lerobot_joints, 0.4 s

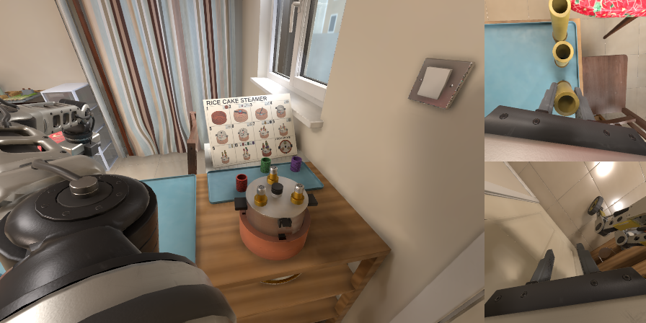R joints 83 117 -73 133 -80 96 -24, 210 -431 194, 0 0 -100, -66 75 0, 44. L joints 78 116 -100 46 -88 73 -108, -37 814 119, -23 19 -96, 65 76 0, 31. Torso joints 376. Base. Head 55 33. Camera 91 73 490, 48 69 -54, 82 -57 0
{"right_j1.pos": 83.2, "right_j2.pos": 117.3, "right_j3.pos": -72.8, "right_j4.pos": 133.2, "right_j5.pos": -80.0, "right_j6.pos": 96.2, "right_j7.pos": -24.5, "right_grip.pos": 40, "left_j1.pos": 78.5, "left_j2.pos": 115.7, "left_j3.pos": -100.4, "left_j4.pos": 46.0, "left_j5.pos": -88.3, "left_j6.pos": 72.9, "left_j7.pos": -108.3, "left_grip.pos": 28, "t1.pos": 376.1, "forward.pos": 0.0, "left.pos": 0.0, "turn_left.pos": 0.0, "pan.pos": 55.0, "tilt.pos": 32.5}

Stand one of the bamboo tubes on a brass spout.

{"right_j1.pos": 83.1, "right_j2.pos": 117.4, "right_j3.pos": -73.1, "right_j4.pos": 133.2, "right_j5.pos": -80.2, "right_j6.pos": 95.8, "right_j7.pos": -24.5, "right_grip.pos": 40, "left_j1.pos": 70.7, "left_j2.pos": 121.2, "left_j3.pos": -86.8, "left_j4.pos": 70.6, "left_j5.pos": -92.9, "left_j6.pos": 85.0, "left_j7.pos": -75.7, "left_grip.pos": 19, "t1.pos": 377.8, "forward.pos": 0.0, "left.pos": 0.0, "turn_left.pos": 0.0, "pan.pos": 54.9, "tilt.pos": 32.5}
